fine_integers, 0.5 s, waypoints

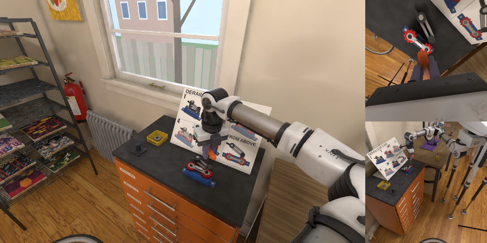R 696 -170 151, 1 0 -100, 21 -98 0, 15. Base. Head -8 33. Camera 258 -12 594, 83 -12 -55, -14 -99 0
69633,-16981,15131,31244,3260,94,1513,0,0,0,-1382,5771

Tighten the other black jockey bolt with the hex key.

69430,-16740,15129,24244,19857,61,0,-11,1,0,-1377,5776
